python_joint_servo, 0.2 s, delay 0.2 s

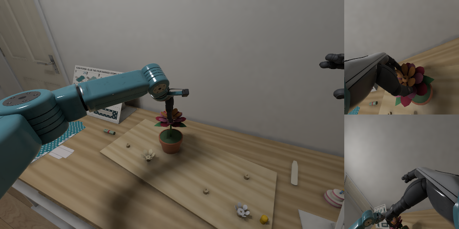R joints 39 43 7 126 75 -49 76, 503 -211 457, 26 97 -3, 94 -24 23, 96, tips 15 -12 123, 21 106 124, 4 106 125. L joints 99 26 -86 72 59 -68 64, 686 143 204, 5 -12 -99, -98 -17 -3, 36, tips 15 -12 124, 15 -81 125, 6 -44 73. Torso joints 274. Base. Camera 168 20 550, 82 19 -54, 22 -97 0
right.servo_j([0.679, 0.747, 0.118, 2.194, 1.301, -0.864, 1.327])
right.gripper.move(0.096)
right.move_thumb(0.015, -0.012, 0.123)
right.move_index(0.021, 0.106, 0.124)
right.move_middle(0.004, 0.106, 0.125)
left.servo_j([1.727, 0.449, -1.505, 1.264, 1.027, -1.185, 1.119])
left.gripper.move(0.036)
left.move_thumb(0.015, -0.012, 0.124)
left.move_index(0.015, -0.081, 0.125)
left.move_middle(0.006, -0.044, 0.073)
torso.move(0.274)
base.move(0.000, 0.000, 0.000)

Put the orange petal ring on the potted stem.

left.servo_j([1.732, 0.449, -1.501, 1.265, 1.030, -1.190, 1.116])
left.gripper.move(0.048)
left.move_thumb(0.015, -0.004, 0.124)
left.move_index(0.015, -0.089, 0.125)
left.move_middle(0.006, -0.044, 0.074)
